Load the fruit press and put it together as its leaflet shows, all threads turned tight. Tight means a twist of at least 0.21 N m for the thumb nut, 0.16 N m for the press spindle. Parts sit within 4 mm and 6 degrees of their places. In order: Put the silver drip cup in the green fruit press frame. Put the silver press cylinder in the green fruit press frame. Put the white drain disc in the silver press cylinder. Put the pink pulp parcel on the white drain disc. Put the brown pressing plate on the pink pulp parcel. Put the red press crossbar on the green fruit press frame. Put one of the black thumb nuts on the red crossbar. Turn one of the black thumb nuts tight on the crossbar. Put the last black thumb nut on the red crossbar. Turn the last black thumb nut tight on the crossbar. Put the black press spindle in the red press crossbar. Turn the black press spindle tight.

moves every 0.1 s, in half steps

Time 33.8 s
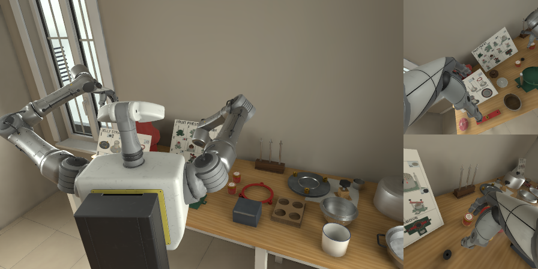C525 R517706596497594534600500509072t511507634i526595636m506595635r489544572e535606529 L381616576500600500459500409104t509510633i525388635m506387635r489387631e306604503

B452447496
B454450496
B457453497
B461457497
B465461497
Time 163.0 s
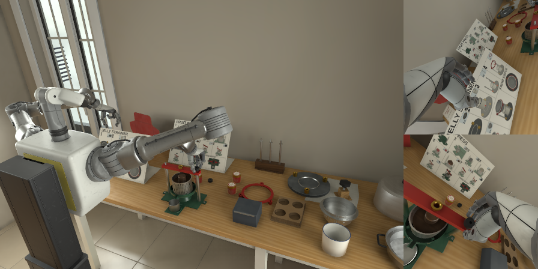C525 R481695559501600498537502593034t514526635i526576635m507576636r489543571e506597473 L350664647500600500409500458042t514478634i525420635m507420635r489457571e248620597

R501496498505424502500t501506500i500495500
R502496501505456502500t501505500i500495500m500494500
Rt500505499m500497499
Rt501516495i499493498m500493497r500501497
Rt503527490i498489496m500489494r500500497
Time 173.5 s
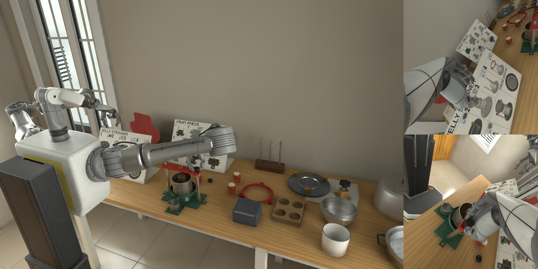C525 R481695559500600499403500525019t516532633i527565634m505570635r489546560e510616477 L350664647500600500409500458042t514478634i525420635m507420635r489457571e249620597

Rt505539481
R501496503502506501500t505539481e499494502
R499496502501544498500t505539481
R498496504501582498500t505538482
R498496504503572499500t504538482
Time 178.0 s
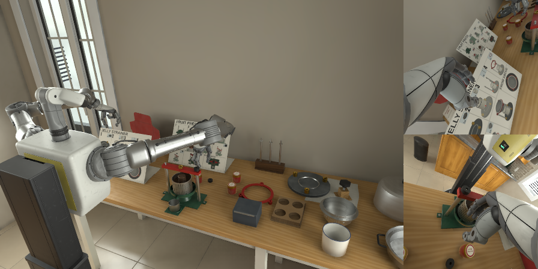C525 R490701583498600501417499444045t514520634i526581635m507581635r489543571e498628520 L350664647500600500409500458042t514478634i525420635m507420635r489457571e248620597

R512538527500424496500
R511538529500424496500
R511538529500422496500
R512538527500422496500
R512536527500422496500
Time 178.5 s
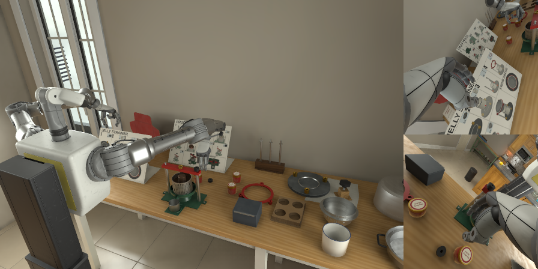C525 R492711591498600500471499404045t514520634i526581635m507581635r489543571e484633539 L350664647500600500409500458042t514478634i525420635m507420635r489457571e248620597

R512536527502424495500
R514538526502424495500e459504536
R514538526502422496500e464500530
R514536528502422496500e471500524
R514536528502422496500e478498519
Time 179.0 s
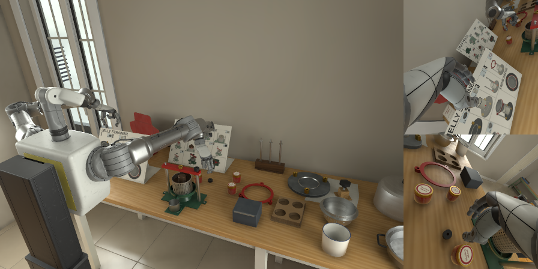C525 R495721598498600499537500407045t514520634i526581635m507581635r489543571e476634546 L350664647500600500409500458042t514478634i525420635m507420635r489457571e248620597

R514536526502424496500
R514536526503424497500
R513532525503428497500
R510522516503452499500
R505508504503480499500
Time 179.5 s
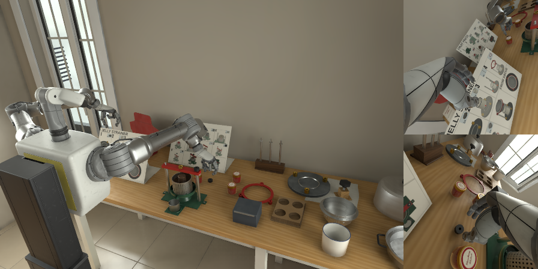C525 R498730605499600499584500445045t514520634i526581635m507581635r489543571e475632547 L350664647500600500409500458042t514478634i525420635m507420635r489457571e248620597

hold
hold
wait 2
R503498497
hold
hold
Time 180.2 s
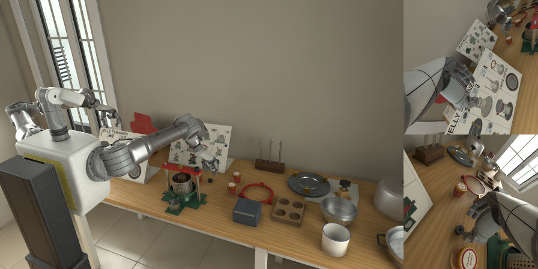C525 R498730605500600500584500445045t514520634i526581635m507581635r489543571e475631547 L350664647500600500409500458042t514478634i525420635m507420635r489457571e248620597

hold
R500502496500508500500
R500508496500518500500
R498522495500538500500
R496536494500554500500
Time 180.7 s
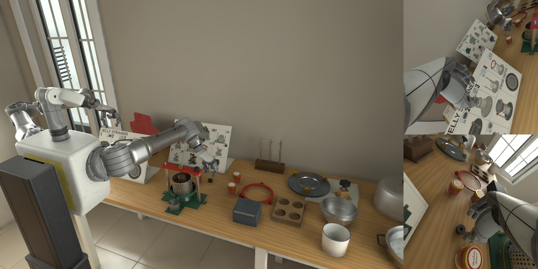C525 R498733605500600500572500431045t514520634i526581635m507581635r489543571e473636548 L350664647500600500409500458042t514478634i525420635m507420635r489457571e248620597

R496550494500544500500
R498554495501522498500
R498548495503508499500
R498536495t500502500i500498500m500498500
R500518496t501506500i500495500m500495500
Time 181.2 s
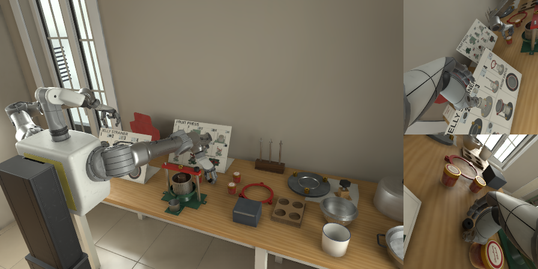C525 R498745605500600500560500420043t514521634i526580635m507580635r489543571e464653551 L350664647500600500409500458042t514478634i525420635m507420635r489457571e248620597

Rt501509500i500491500m500491500
Rt502511500i500490500m500489500
Rt501507500m500492500
Rt500505499i500497499m500497499r500500499
Rt501512496i499494498m500496497r500500497
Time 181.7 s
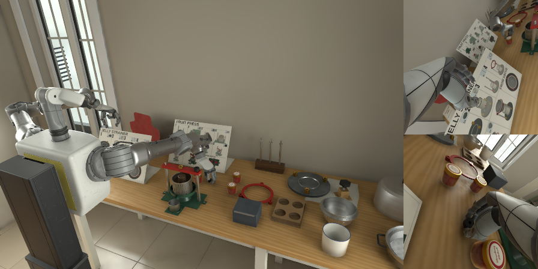C525 R498745605500600501560500420025t515530635i526571636m507571636r489543571e463654551 L350664647500600500409500458042t514478634i525420635m507420635r489457571e248620597

Rt502520493i498491497m500492496
Rt502520494r500500497
Rt501519494i499489497m499491497r500500497
Rt501518495i499489497r500500497
Rt501518494r500500497
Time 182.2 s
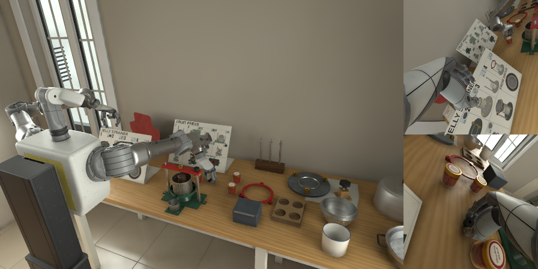C525 R498745605500600501560500420022t516532633i526571635m506570634r489543566e463654551 L350664647500600500409500458042t514478634i525420635m507420635r489457571e248620597

Rt501518494m500492497r500501497
Rt501519494r500501497
Rt501518494r500501497
R499496493t501518494
Rt501518494r500501498
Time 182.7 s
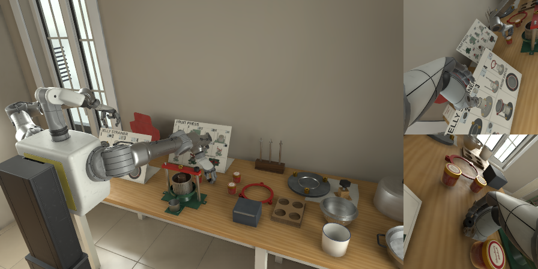C525 R498745605500600501560500420022t516532633i526571635m506570634r489545562e464654551 L350664647500600500409500458042t514478634i525420635m507420635r489457571e248620597

R499496493t501518494
Rt501518494r500502499
Rt501518494
Rt500518495
R500486496t500518495
R498466495500498500500t500518495i498489497
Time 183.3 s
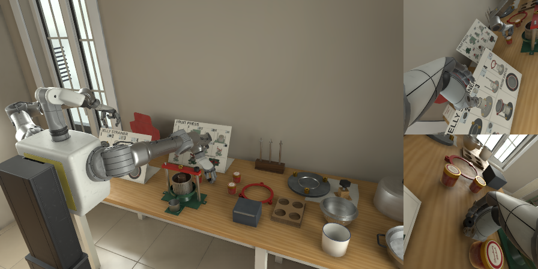C525 R498744605500600501560500420022t516532634i526571635m506570634r489547560e465653551 L350664648500600500409500458042t514478634i525420635m507420635r489457571e248620597

R496438494500488500500t500519494
R489412491500472500500t500519494m500493498
R482398487500452500500t500519494
R474398484497436501500t500519494
R471402482497428501500t500519494
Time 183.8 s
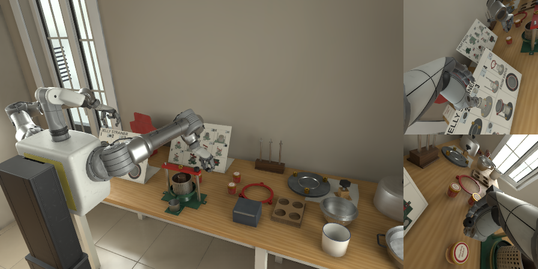C525 R493722603501600501585500448022t516532634i526571635m506570635r489547560e477625546 L350664647500600500409500458042t514478634i525420635m507420635r489457571e248620597

R470402484497426501500t500519494
R470402484497424501500t500519494
R470404484497424501500t500519494
R471404482499426502500t500519494e521406439
R471404482500426500500t500519494
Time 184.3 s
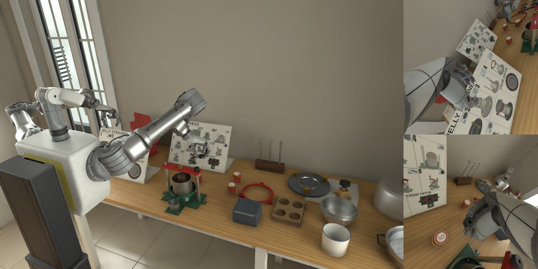C525 R485697599500600500599500513022t516532634i526571635m506570635r489547560e484597532 L350664647500600500409500458042t514478634i525420635m507420635r489457571e248620597

R467410481500426500500t500519494
R461420480499426502500t500519494
R452436476499426502500t499519494
R443452472499426502500t499519494
R429468468499424502500t499519494e517478444
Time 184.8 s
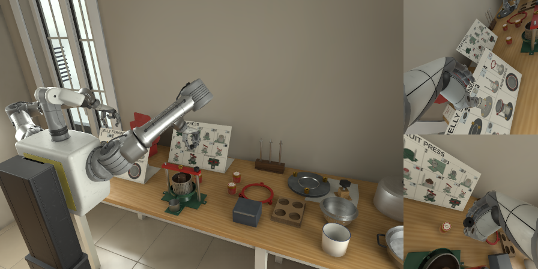C525 R473680594501600500570499572022t516532634i526571635m506570635r489547560e490583512 L350664647500600500409500458042t514478634i525420635m507420635r489457571e248620597

R420482464499424502500t499519494
R413498460499426502500t499519494
R411508459499426502500t499519494
R411516459499426502500t499519494e508506486
R413522460499426502500t499518494e505506498
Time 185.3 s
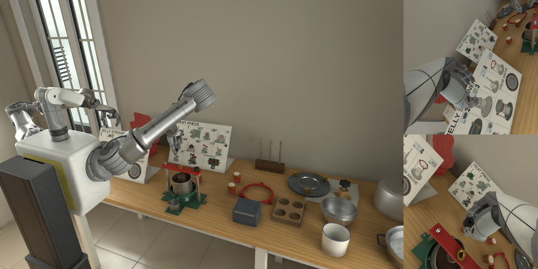C525 R451681584502600500510499599022t516532634i526571635m506570635r489547560e493581503 L350664647500600500409500458042t514478634i525420635m507420635r489457571e248620597

R420526464498432504500t499518494e500508509
R433524469498444504500t499518494e498506514
R454518479500462504500t499518494e495504515
R479508488501482503500t499518494e498504510
R495504496499496502500t499518494
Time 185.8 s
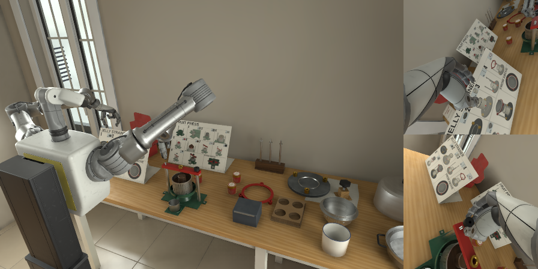C525 R438685579501600501474499597022t516532634i526571635m506570635r489547560e493581505 L350664647500600500409500458042t514478634i525420635m507420635r489457571e248620597

R502502496t498518494
Rt498518494
Rt498518494
Rt498518494
Rt498518494
R498502499t498518494
Rt498518494
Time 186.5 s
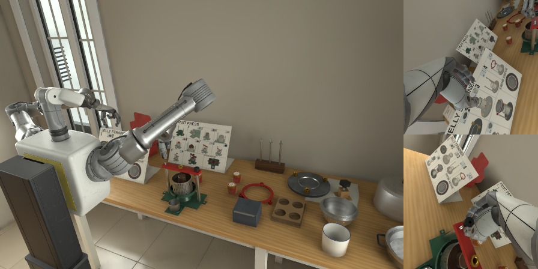C525 R438685579500600500474500597022t516532634i526571635m506570635r489547560e493581505 L350664647500600500409500458042t514478634i525420635m507420635r489457571e248620597

Rt498518494
Rt498518494
Rt498518494
R502500496t498518494
R502512496t498518494
R502524496t498518494
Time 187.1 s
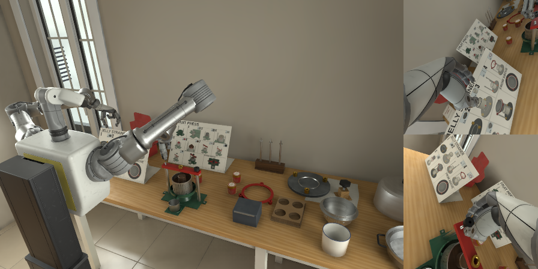C525 R439686579500600500474500597022t516532634i526571635m506570635r489547560e493582506 L350664647500600500409500458042t514478634i525420635m507420635r489457571e248620597

R502530496t497518494
R502528496t497518494
R502524496t497518494
R500520496t497518494
Rt497518494
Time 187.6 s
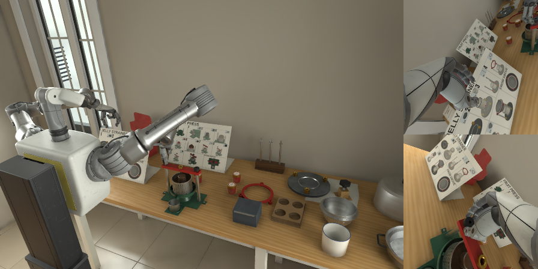C525 R439694579500600500474500597022t516533633i526571635m506570635r489547560e495588509 L350664647500600500409500458042t514478634i525420635m507420635r489457571e248620597

Rt497518494
Rt497518494
Rt497517494
R500500496500506500500t497517494
R498502495498540499500t497517494
R497500497500578500500t497517495e499538537
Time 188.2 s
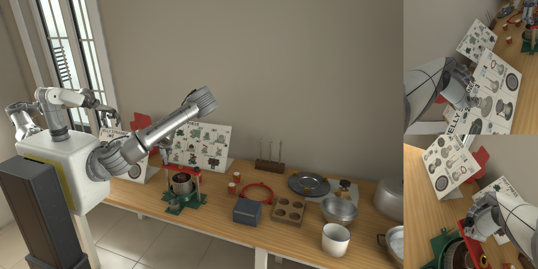C525 R439694579500600499484501599022t516533633i526571635m506570635r489547560e496591509 L350664647500600500409500458042t514478634i525420635m507420635r489457571e248620597

R496498498502606501500t496517495i498488496
R496498498503616499500t496517495e456530596
R496498500501620498500t496518495
R496498500499620497500t496518494e431526607
R497498501499620497500t497519494
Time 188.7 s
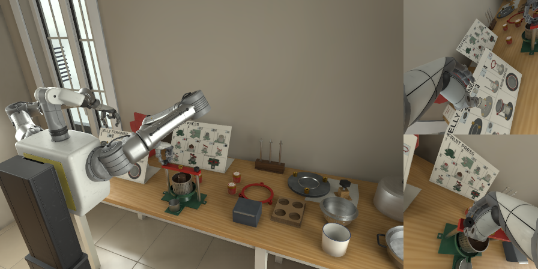C525 R438694579499600500574501567022t515532634i525570635m506569635r489547560e486598530 L350664647500600500409500458042t514478634i525420635m507420635r489457571e248620597

R497498501499620497500t496519494i499490497
R498498504499620497500t496519494
R499498502498620499500t496519494e454526552
R501498503500620500500t496519494e452504542
R502498505501620498500t496519494e464500530
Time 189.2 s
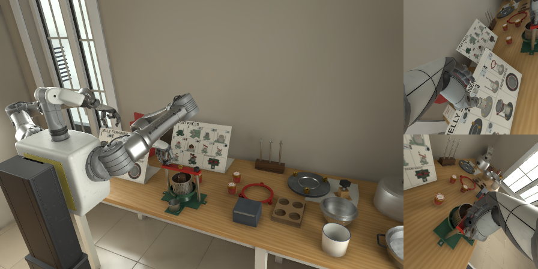C525 R438694580500600500595500468022t515531634i526570635m506569635r489547560e474605545 L350664647500600500409500458042t514478634i525420635m507420635r489457571e248620597

R503498503501620498500t496519494
R505498504502620501500t496519494
R507498503502620501500t496518494e525540489
R508498501502620501500t496518494i498489497e534534478
R508498501502620501500t496518494e543532469
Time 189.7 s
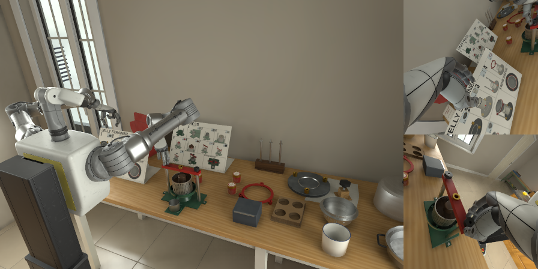C525 R438694580501600500519500402022t516532634i526571635m506570635r489547560e477612544 L350664647500600500409500458042t514478634i525420635m507420635r489457571e248620597

R508498501501622503500t496518494e553530456
R509498500501622503500t495517495m501491497e561532442
R508498497502620501500t495517495e568530428
R509498495502620501500t495517494
R509498495502622501500t495517494
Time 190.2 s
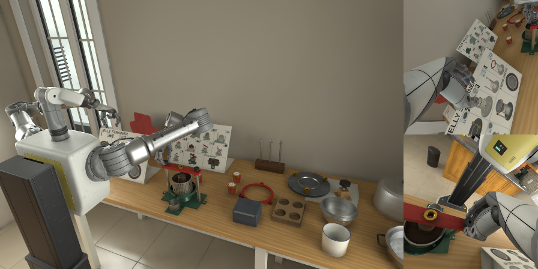C525 R439694580501600500424501435022t516533634i526571635m507571635r489547560e492618529 L350664648500600500409500458042t514478634i525420635m507420635r489457571e248620597

R507498494501622503500t495517494
R508498493503622503500t495517494e552484401
R506498492504620502500t495517494e540470406
R503498493502618501500t495516495e523450425
R503498493502608501500t495516495e509440447
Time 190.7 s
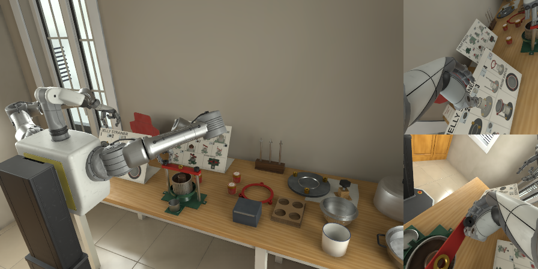C525 R439694580501600499403501524022t516533633i526571635m508571635r489547560e503612506 L350664647500600500409500458042t514478634i525420635m507420635r489457571e248620597

R501498492504592502500t496512496i499491497m499493497e492424474
R501498494504560502500t499504499i499497499m500498499
R501498494502528501500t500499500i500501500m500501500
hold
Ri500501500m500501500
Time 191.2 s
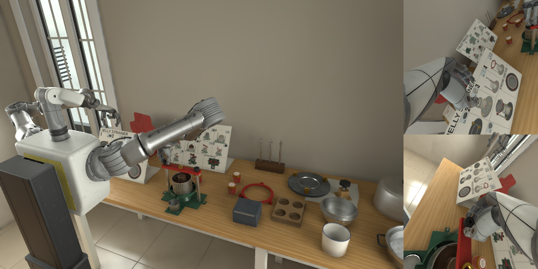C525 R439694579500600500431500572025t515531634i526573635m507573636r489547560e501599503 L350664648500600500409500458042t514478634i525420635m507420635r489457571e248620597

R502498496t500499500i500501500
Rt500497500i500503500m500502500
Rt499495500i499505500m500505500r500499503
Rt499495501r500499506
R501498498500498500500t499496501i500501500
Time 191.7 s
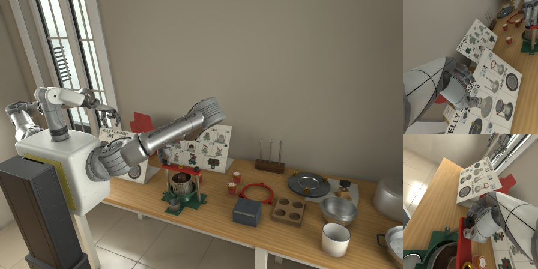C525 R439694579500600500431500572035t515527634i526578635m507578636r489546563e501599503 L350664647500600500409500458042t514478634i525420635m507420635r489457571e248620597

R500498500500468500500i500499500m499500500r500499506
R500498500500428500500r500498505
R503498499500398500500t500499500
R502496501499386502500r500499502
R497496501499380502500r500500501
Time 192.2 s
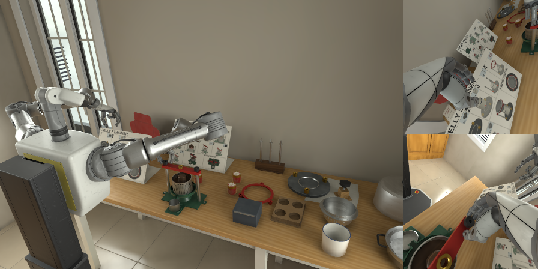C525 R440694579500600501402500518037t514524634i526577635m506578636r489544570e503615508 L350664647500600500409500458042t514478634i525420635m507420635r489457571e248620597

R493496501498380499500e454526602
R494496499498380499500
R496496500498380499500
R496498498499380497500
R497498497499380497500e430490587
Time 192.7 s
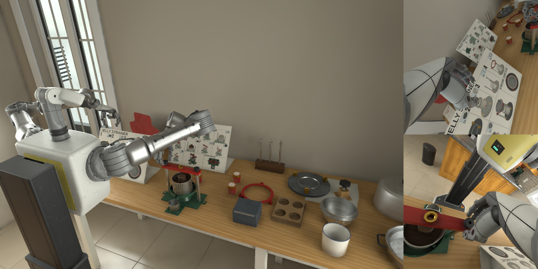C525 R439693580499600501436500423037t514524634i526577635m506578636r489544571e491619531 L350664647500600500409500458042t514478634i525420635m507420635r489457571e248620597

R499498497500380496500
R499498497500380496500
R499498497500380496500
R499498497499380497500e442446542
R501498498500380496500e447432531
